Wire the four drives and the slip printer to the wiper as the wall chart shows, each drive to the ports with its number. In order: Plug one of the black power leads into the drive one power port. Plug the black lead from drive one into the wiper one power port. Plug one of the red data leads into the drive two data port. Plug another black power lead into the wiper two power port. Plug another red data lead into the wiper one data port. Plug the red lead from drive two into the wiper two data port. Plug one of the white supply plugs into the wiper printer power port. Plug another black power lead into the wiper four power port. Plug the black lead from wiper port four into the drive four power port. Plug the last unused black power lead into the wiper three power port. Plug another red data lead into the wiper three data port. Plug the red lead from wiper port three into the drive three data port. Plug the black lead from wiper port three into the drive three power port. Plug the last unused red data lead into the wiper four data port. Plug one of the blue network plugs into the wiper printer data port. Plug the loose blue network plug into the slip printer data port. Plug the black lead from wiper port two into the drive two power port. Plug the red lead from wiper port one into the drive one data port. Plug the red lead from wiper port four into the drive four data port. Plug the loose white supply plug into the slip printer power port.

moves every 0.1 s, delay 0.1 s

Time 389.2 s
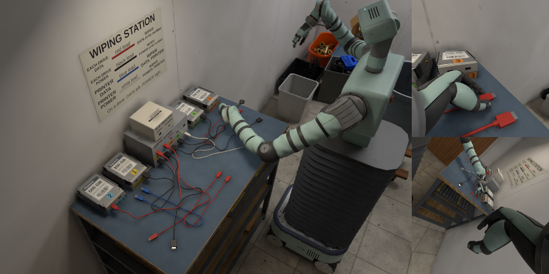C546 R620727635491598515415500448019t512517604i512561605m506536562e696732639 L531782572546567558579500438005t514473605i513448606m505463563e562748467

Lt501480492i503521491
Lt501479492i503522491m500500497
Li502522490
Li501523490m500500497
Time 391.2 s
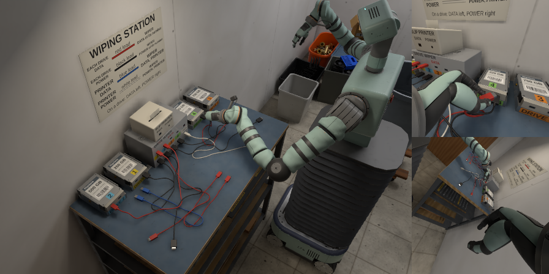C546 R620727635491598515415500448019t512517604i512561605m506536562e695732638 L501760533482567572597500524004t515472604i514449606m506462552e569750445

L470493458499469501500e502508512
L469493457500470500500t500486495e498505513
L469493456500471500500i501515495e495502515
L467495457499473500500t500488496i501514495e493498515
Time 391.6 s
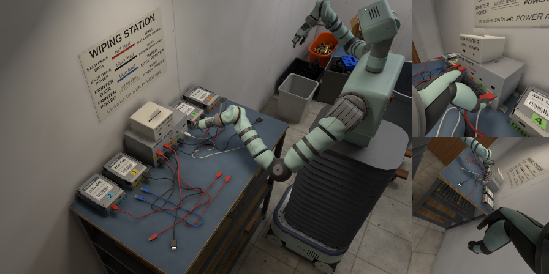C546 R620727635491598515415500448019t512517604i512561605m506536562e695732639 L484756511449566555573501568004t515472604i514449606m506462552e569752449

L466499458499477500500i501513495e490494513
L470506468499483500500t500489497i502513496e490493511
L477515484499491500500i502512496
L487516495t500488496
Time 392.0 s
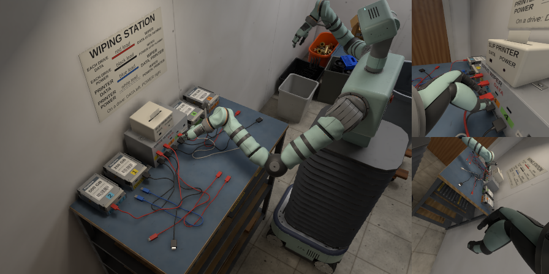C546 R620727635491598515415500448019t512517604i512561605m506536562e696732639 L471758498437567540555501584004t514473605i513449606m506462552e566749453

L496508499500499500500t500489497
L500502500t499491497i501510497
Lt499495498i501506498m500500501
Lt499496499i501505499m500501503
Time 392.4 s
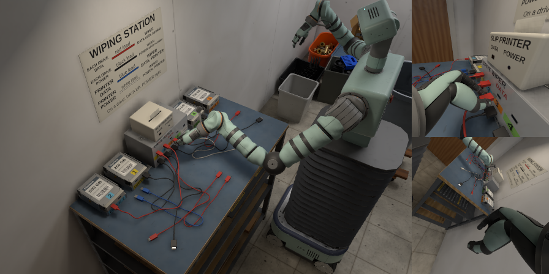C546 R620727635491598515415500448019t512517604i512561605m506536562e696732639 L469761497436567539553502585005t514473605i513449606m506462552e565749454

Lt499495499
Lt499492498i501508498
Lt500491498
L501499500t500493498i501507497
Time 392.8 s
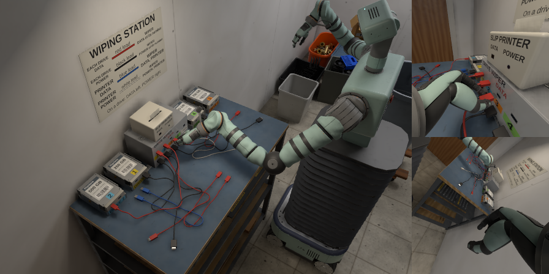C546 R620727635491598515415500448019t512517604i512561605m506536562e696732639 L469761498437567539553502584005t513473605i513449606m506463555e565749454

Lt500495499i501506498
Lm500500501
Lt500493498i501507498
Lt500491497i501509497
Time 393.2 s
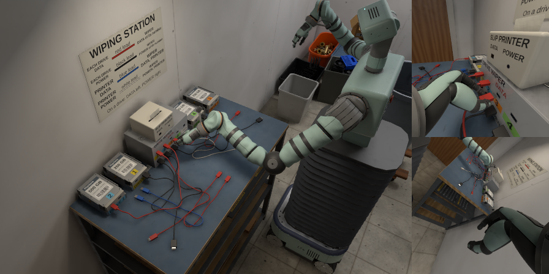C546 R620727635491598515415500448019t512517604i512561605m506536562e696732639 L469762498437567539553502584005t513474605i513449606m506463555e565750454

Lm500500499
hold
Lt501490497i502510497m500499498
Lt501489497i502511497
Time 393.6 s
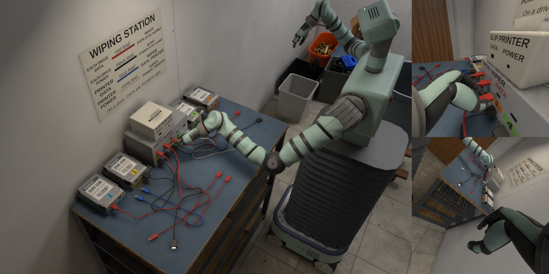C546 R620727635491598515415500448019t512517604i512561605m506536562e696732639 L469762498437567539554501584004t514473604i513449606m506463555e565750454

L498498499498507497500m500499498
L495497498496516494500t500489497
L494497499497514495500t500488496i502512496
L495498500499508498500t500487496i502513495
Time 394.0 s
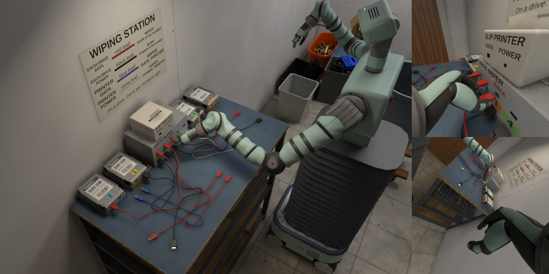C546 R620727635491598515415500448019t512517604i512561605m506536562e696732639 L467761498447572545566501575005t514473604i513449606m506462553e564746451

L497498500t500491497i501509497
L498498500500499500500t500492498i501508498
L499499500500496500500t501491498
L500499500500494500500t501490497i501509497
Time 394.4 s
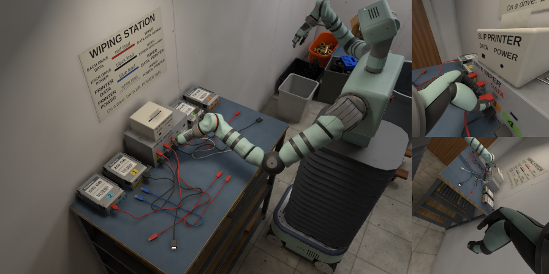C546 R620727635491598515415500448019t512517604i512561605m506536562e696732639 L466761498448572545566501575005t513473604i513449606m506462553e563745452

L500499500500493501500t502489497i501511496
L500499500500492501500t502490497i501510496
L500499502500491500500t503488497i502510497
L501499504500492500500t503486496i502512496
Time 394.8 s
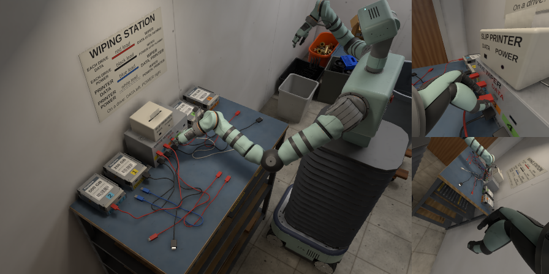C546 R620727635491598515415500448019t512517604i512561605m506536562e695732639 L466761498443572539557501582005t512473604i513450606m506462553e563746457

L501499503500495500500t504481494i503516494
Li503517493
Lt504484495i503516494
Lt504486495i502515494
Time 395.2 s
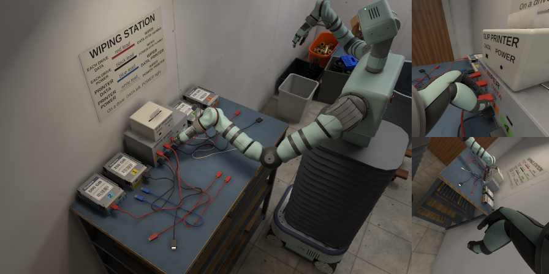C546 R620727635491598515415500448019t512517604i512561605m506536562e695732639 L466761499441572536554501584004t512472604i514449606m506462553e562747459

L499499501t504487496i501514495
Lt504488496i501513495
Lt504487496
Lt504486495
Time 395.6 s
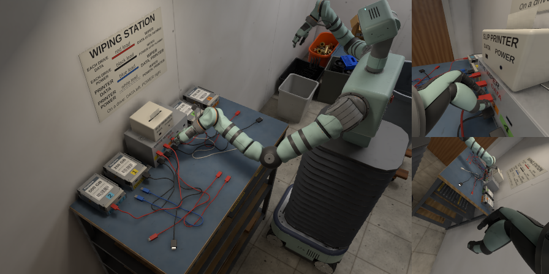C546 R620727635491598515415500448019t512517604i512561605m506536562e695732639 L466761499441572536553501584004t512473604i513450606m506462553e562747459

Lt504484495i502514495
L500500500503498503500t505482494i503517494e501500498
L501502500508495510500t505480492i503519492
L502503501512494514500
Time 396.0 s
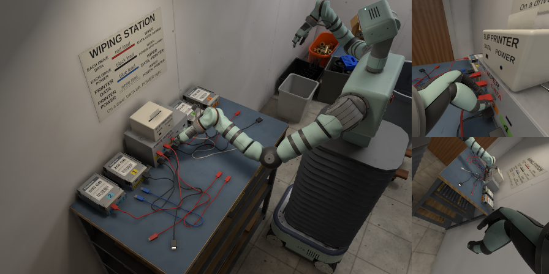C546 R620727635491598515415500448019t512517604i512561605m506536562e695732639 L466761499438569537552500586004t512472604i513450606m506462553e564748458

L501503501512495515500t505481493i503518493
L500502500511496511500t505482494e512516506
L499500501509496504500
L498499502e503506513
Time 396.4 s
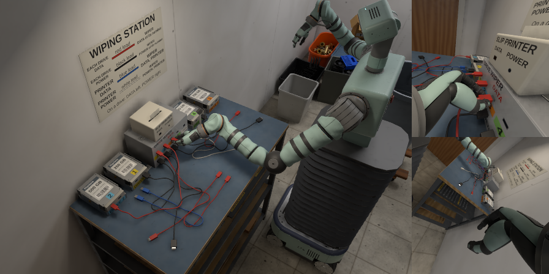C546 R620727634491598515415500448019t512517604i512561605m506536562e695732639 L466762499424550542545492589004t512472604i513449606m506462553e568754459

L497499502497502503500t505484494i503516494e502503507
L497499502t505485495
L497499502501499500500t505486495i502514495
L497499501504497498500i503515495
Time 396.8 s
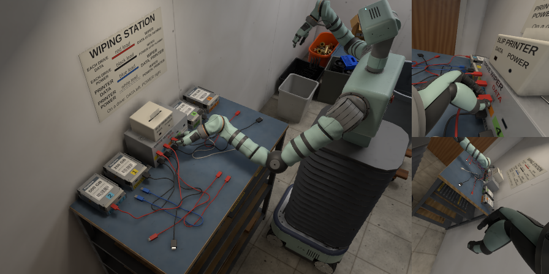C546 R620727634491598515415500448019t512517604i512561605m506536562e695732639 L466762500424549542546496588004t512472604i513449606m506462553e569755461

Lt505485495
Lt506483494i503516494
L498500502501500500500t506482494i502518493
hold
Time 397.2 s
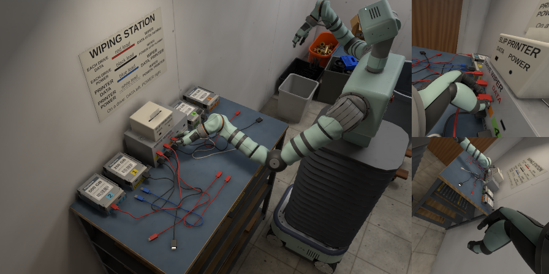C546 R620727635491598515415500448019t512517604i512561605m506536562e695732639 L466762500424550542544492589004t512472604i514449606m506462553e569755462

L498500501t503490497i501510497
L499499500t500499500i501501500
L499499500500501501500t500501500i501499500
L499499500498503501500t500502500i501499500
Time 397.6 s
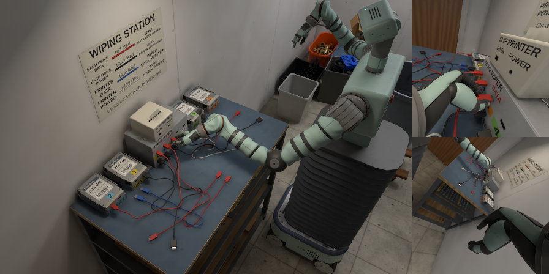C546 R620727635491598515415500448019t512517604i512561605m506536562e695732639 L466762500424549543545492589005t512473604i513448606m506462553e569755461

L501499498497504501500t501502500i501498500
L505499495498504502500t501502500i501498500
L508499494498504502500t501507500i500493500m500501503
L509499494498504501500t500507500m500500505
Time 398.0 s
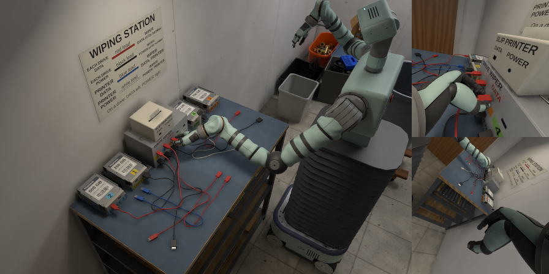C546 R620727635491598515415500448019t512517604i512561605m506536562e696732639 L466762499426549545550496587009t512476604i514446606m506462553e571756457

L508500494498504501500i498496499m500500505
L507500494498505501500t500501500m500500505
L506500495498504501500m500501504
L504499497m500501504
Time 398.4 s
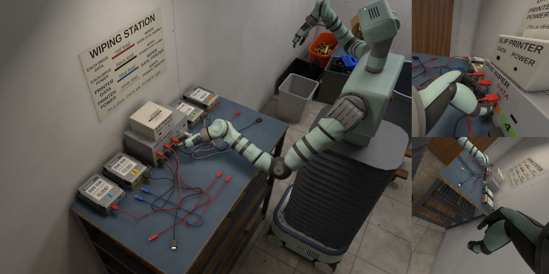C546 R620727635491598515415500448019t512517604i512561605m506536562e696732639 L470763497428550548556500583016t512481604i513441605m506463560e573757452

Lm500500502
Lm500500502
hold
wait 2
L501497499
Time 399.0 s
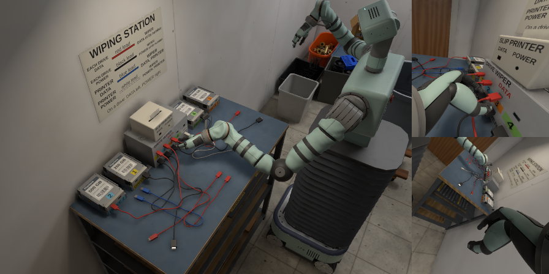C546 R620727635491598515415500448019t512517604i512561605m506536562e696732639 L470763496428550548556500583016t512480604i513441605m506463562e573757451

hold
hold
hold
L500499500t500495500i500504500
L500500500
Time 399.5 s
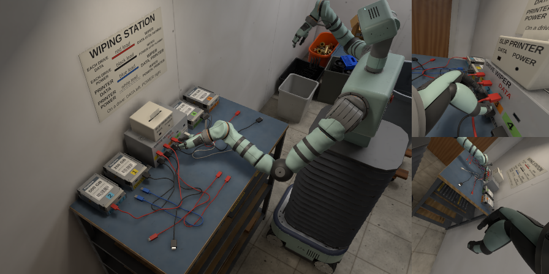C546 R620727635491598515415500448019t512517604i512561605m506536562e696732639 L470763496428550548556500583015t512480604i513441605m506463562e573757451

L500500500t500495500i500504500
L500500500t500496500i500505500
L500500500t500496500
L500500500t500496500i500505500
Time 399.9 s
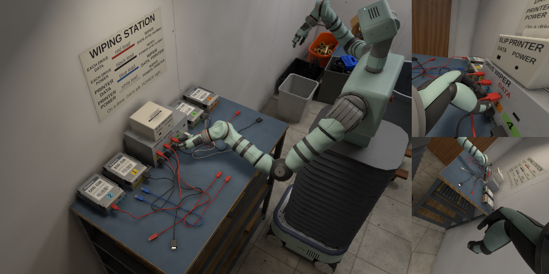C546 R620727635491598515415500448019t512517604i512561605m506536562e696732639 L470763497428550548556500583006t513474605i513447605m506463562e573757452

L499499500500498500500t500496500i501505500
L499497501500497500500t500499500i500502500
L498496503500497500500t501493498i501506498m500500499
L496497504500497500500t502488496i502511496m500500497
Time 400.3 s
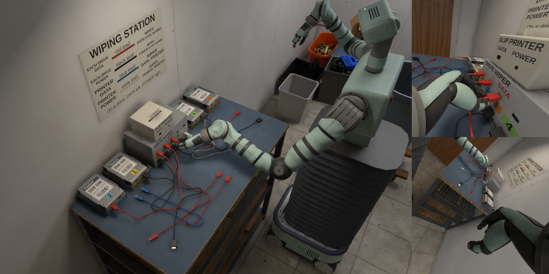C546 R620727635491598515415500448019t512517604i512561605m506536562e695732639 L469763497426550546553500585002t511471604i513451605m506463562e572757454

L495497503500497500500t503484494i502515494
L494498504500497500500m500500497
L493499505500497500500i503514494m500500497
L493500506t505490497i502511496
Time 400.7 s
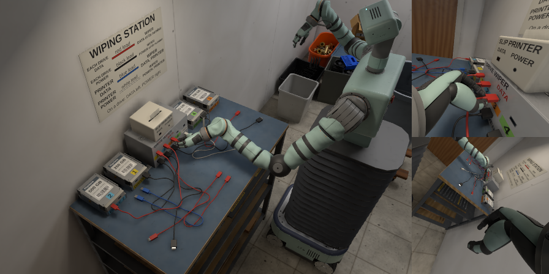C546 R621727634491598515415500448019t512517604i512561605m506536562e695732639 L468762497424550542549501587000t509466602i514454604m506463558e571757458

Lt505496499i501505498m500500497
hold
Lt504497500i500504499
Lt505495499i501506498
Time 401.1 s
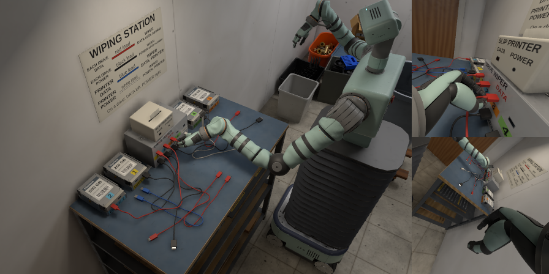C546 R620727634491598515415500448019t512517604i512561605m506536562e695732639 L468763498424550541548501587000t509467602i514454604m506463556e571756459

hold
L498499503501502500500t505493498i502508497m500500499
L500499501501504500500t505492498i502509497e499498491
L502499499500504500500t505491497i502510496m500500498e500498488
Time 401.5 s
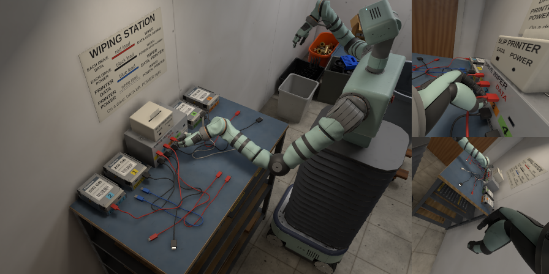C546 R620727635491598515415500448019t512517604i512561605m506536562e695732639 L468763498426550544551500586000t510467603i515454604m506463555e571756457

L503499499500504500500t504489496i501511496
L503498499500503500500t504488495i501512495m500499498
hold
hold
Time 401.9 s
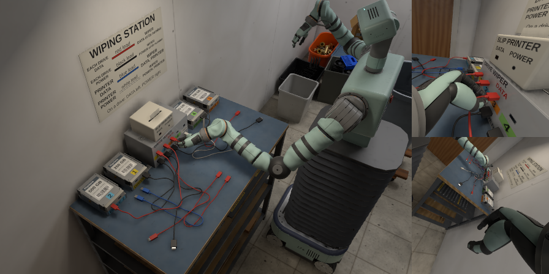C546 R620727635491598515415500448019t512517604i512561605m506536562e696732639 L468763498427550546554501584000t511466603i514454604m506462553e572756454

hold
Lt503494498i501508497m500500502
Lt502503501i500498500m500501503
Lt501510502i499492501m499501508
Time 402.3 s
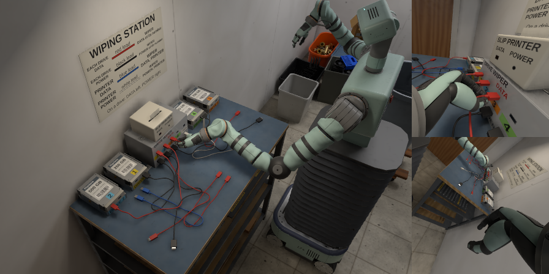C546 R620727635491598515415500448019t512517604i512561605m506536562e696732639 L469763498427550546554501584000t512467603i514454604m506462555e572756454

Lt501511501i499491501
Lt501510501i499492501
Lt500504500m500500502
Li500499500m500500501
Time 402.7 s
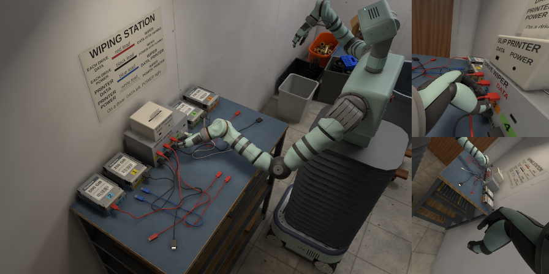C546 R620727635491598515415500448019t512517604i512561605m506536562e696732639 L469763498427550546554501584011t513477604i513445605m505463562e572756454

Lt500499500m500500501
hold
L502496499
L508487496500501500500
L516478495500503500500
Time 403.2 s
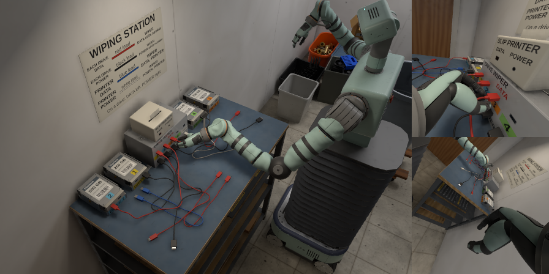C546 R620727635491598515415500448019t512517604i512561605m506536562e696732639 L470761497427550547554500584010t513477604i513445605m505463562e572756452

L529475506499509499500
L539478519499516498500e510501480
L542488530498523498500e508497477
L541497539497528497500e505494478
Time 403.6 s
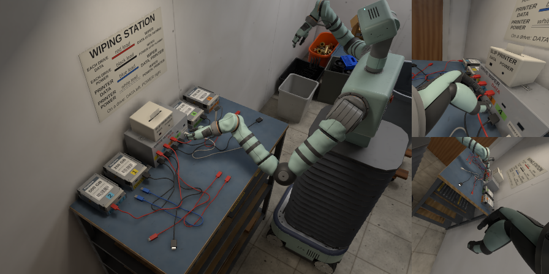C546 R620727635491598515415500448019t512517604i512561605m506536562e696732639 L486752505440553560571501570010t513476604i513445605m505463562e577757444

L539501542497531497500e500489479
L538502541497533497500
L537502539496534497500
L536501539496534498500
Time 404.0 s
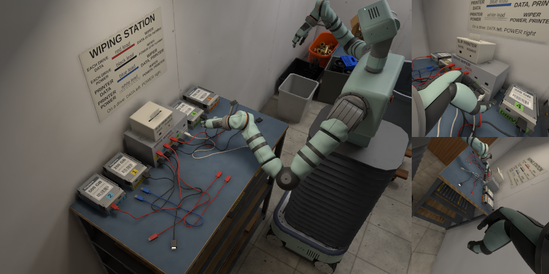C546 R620727635491598515415500448019t512517604i512561605m506536562e695732639 L505754526481560578597501523010t513476604i513445605m505463562e575751437

L536501540496534499500
L536501540496533499500
L537503542496533499500
L538508542497532500500
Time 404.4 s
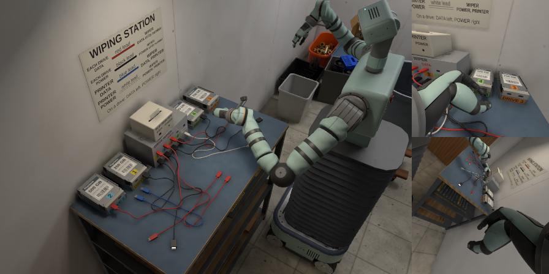C546 R620727635491598515415500448019t512517604i512561605m506536562e695732639 L523756544519565574597500475010t513476604i513445605m505463562e567743437

L532520535497528500500
L524531526498523500500
L513532515499516501500
L504527505499510501500
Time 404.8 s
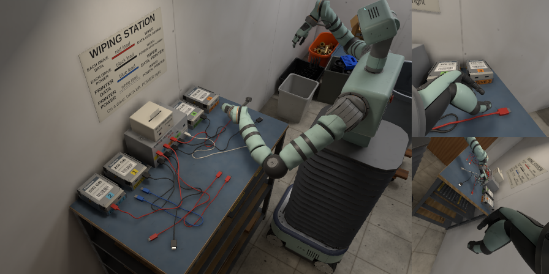C546 R620727635491598515415500448019t512517604i512561605m506536562e695732639 L532768553538567564586500449010t513476604i513445605m505463562e564743445

L501515500499505500500
L501503499500502500500
L501499499
hold
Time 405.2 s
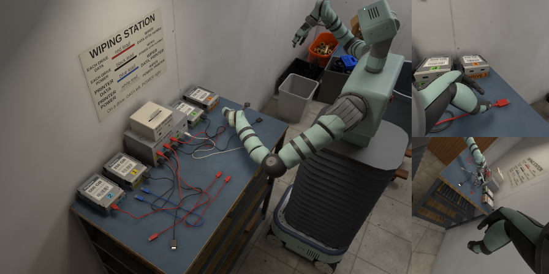C546 R620727635491598515415500448019t512517604i512561605m506536562e696732639 L532772553541567562583500444010t513476604i513445605m505463562e564743446

Le498497500
Le493488499
Le489480498
Le487477498
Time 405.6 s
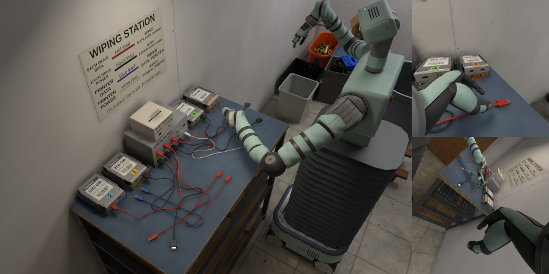C546 R620727635491598515415500448019t512517604i512561605m506536562e696732639 L532772554541567562583500445010t513476604i513445605m505463562e561738445

Le489479499
hold
hold
hold
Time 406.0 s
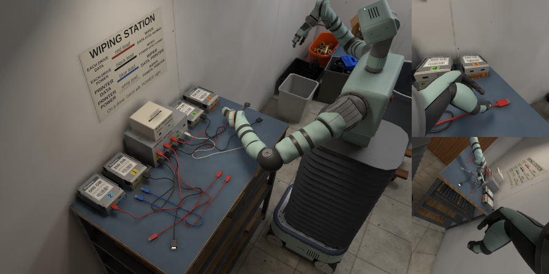C546 R620727635491598515415500448019t512517604i512561605m506536562e696732639 L532772553541567562583500445010t513476604i513445605m505463562e558733444

L506501507500502500500t500502500i500499500
L510504515500504500500t500505500i500496500
L513507519500504500500
L513509520500504501500t500503500
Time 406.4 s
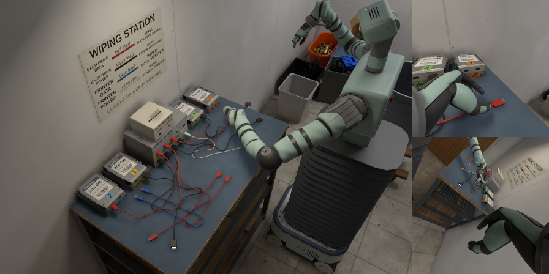C546 R620727635491598515415500448019t512517604i512561605m506536562e696732639 L536774559544567560581500441015t513480604i513442605m505463562e558736449

L511513516500503501500
L508516510
L505514504
L503511501
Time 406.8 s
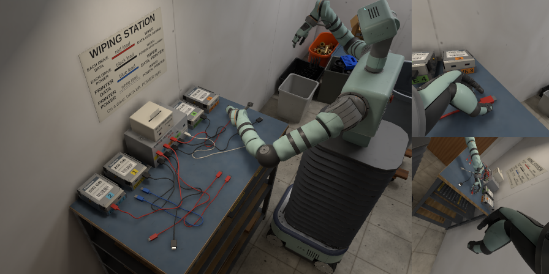C546 R620727635491598515415500448019t512517604i512561605m506536562e696732639 L539781564545568558579500439016t513481604i513441605m505463562e559740454

L501505499
L501501499500500500500
hold
Li499500500
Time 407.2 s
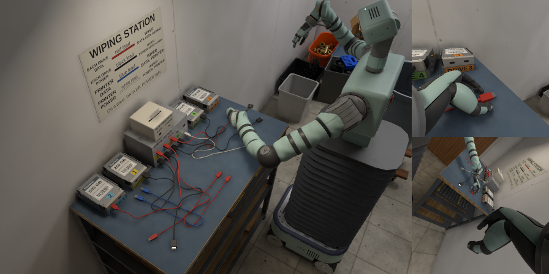C546 R620727635491598515415500448019t512517604i512561605m506536562e695732639 L539782564545567558579500439016t514481604i513441605m505463562e559741455

Lt498497500i499502500
Lt499495500i500508500
Lt499491500i500510500
Lt499495500i500506500
Lt499496500i500508499
L502501499t499499500i500506499
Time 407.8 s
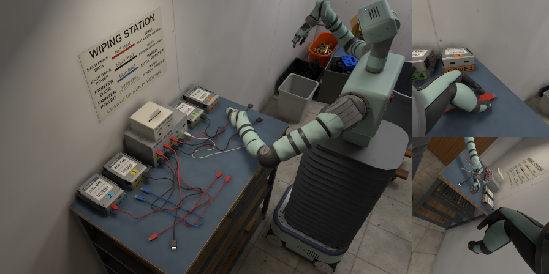C546 R620727635491598515415500448019t512517604i512561605m506536562e695732639 L539782564545567559579501439009t513475605i513444606m505463562e559741455

Lt500492497i501513496m500500499
Lt501484494i503520493m500500497
Lt502478492i504524490
Lt501479492i503521491m500500497
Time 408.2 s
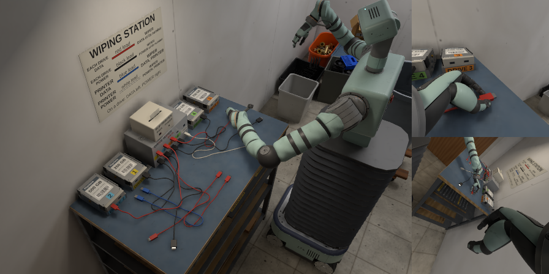C546 R620727635491598515415500448019t512517604i512561605m506536562e695732639 L539782564545567558579500439004t514473604i514450605m505463561e559741455

Lm500500497
hold
Lm500500497
L500497500
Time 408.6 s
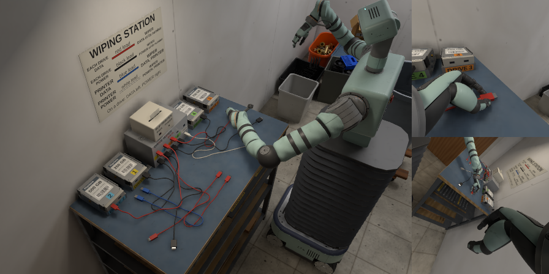C546 R620727635491598515415500448019t512517604i512561605m506536562e695732639 L539782564545567558579500439003t514472604i516450605m505463557e559741455

L500487500500498500500
L500475499500494500500t501483494i500517493m500500498
L501474498500486500500t503489497i499511496m500500498
L499477498500477500500t504491498i498509497m500500498
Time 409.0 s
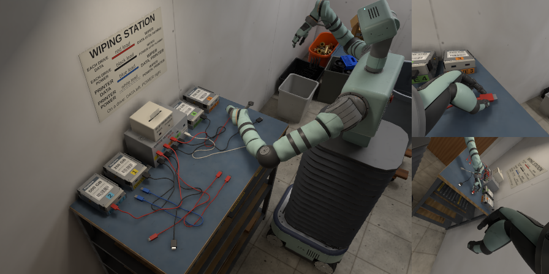C546 R620727635491598515415500448019t512517604i512561605m506536562e696732639 L539775564539568562585499447004t511472604i515450605m505463555e560742453

L495480498500471500500t504489496i500511496m500499498
L492484499501469501500t504486495i502513495
L491488499501469501500t503484494i503515494
L490491499500469500500t502482493i503517493
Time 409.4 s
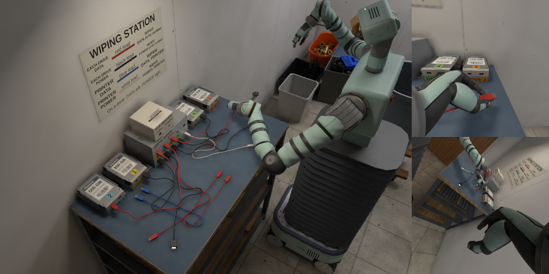C546 R620727635491598515415500448019t512517604i512561605m506536562e696732639 L535769564512567573599500484004t514473604i513450605m505462553e570756458

L490494499500470500500t502480493i503519492
L490496500500470501500t501480492i503520491
L489497500500469501500e521516543
L489499501500469501500e519510545
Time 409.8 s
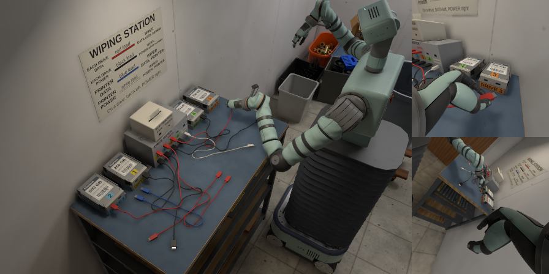C546 R620727635491598515415500448019t512517604i512561605m506536562e695732639 L528766564475567570594499534004t514472604i514450605m505462553e580765474

L488500502500470500500e519504547
L487501502500470500500e517498548
L485504502499470500500e513492547
L485507503499473500500e508488544
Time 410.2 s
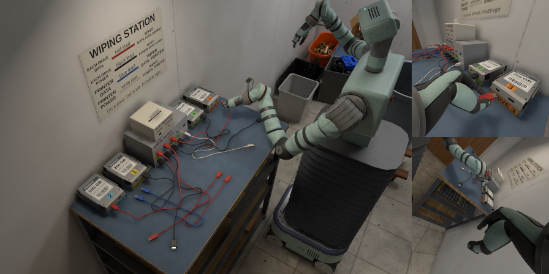C546 R620727635491598515415500448019t512517604i512561605m506536562e696732639 L522767564450567555573499568004t514472604i514450605m505462553e587765494

L487512505499482501500e502488530
L490516505500491501500e497491516
L494510502500496500500
hold
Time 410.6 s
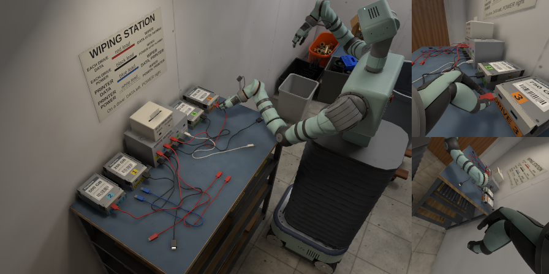C546 R620727635491598515415500448019t512517604i512561605m506536562e695732639 L516773566438567541555500583004t514472604i514450605m505462553e587761502

Lt502483494i502517493
Lt501489497i501511496
Lt501492497i501509497
hold
